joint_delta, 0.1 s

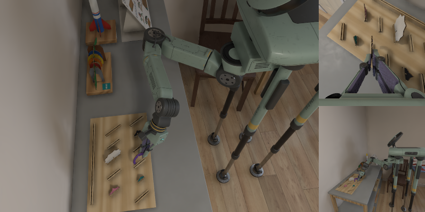R joints 34 97 -82 131 -107 78 66, 631 263 75, 42 29 -86, 56 -83 -1, 2. Torso joints 604. Base. Camera 596 688 1065, -4 -55 -84, -99 11 -2

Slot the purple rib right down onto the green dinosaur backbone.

R534506530502533503467498 B500500500
